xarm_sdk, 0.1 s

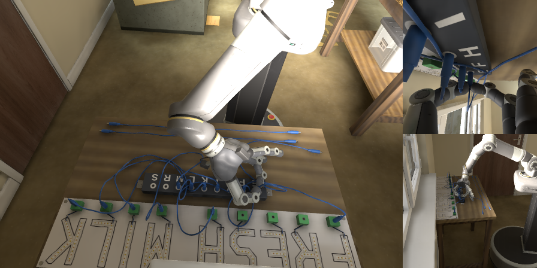R 611 128 51, 9 79 -61, -99 10 -3, 1, tips 0 -14 157, 30 111 168, 0 11 159, -30 116 163. Base. Camera 892 53 645, -54 -19 -82, -35 94 2
arm.set_servo_cartesian([610.6, 127.9, 50.7, -177.6, 52.4, -93.7])
arm.set_gripper_position(7)
arm.move_thumb(0.0, -13.6, 156.7)
arm.move_index(30.3, 110.7, 168.4)
arm.move_middle(0.0, 10.9, 159.5)
arm.move_ring(-30.3, 116.4, 163.2)
base.move(0.0, 0.0, 0.0)

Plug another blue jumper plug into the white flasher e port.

arm.set_servo_cartesian([610.3, 125.7, 43.6, -177.6, 52.1, -93.7])
arm.set_gripper_position(0)
arm.move_thumb(0.0, 6.6, 142.2)
arm.move_index(30.3, 108.7, 169.4)
arm.move_middle(0.0, -22.9, 131.7)
arm.move_ring(-30.3, 108.4, 168.2)
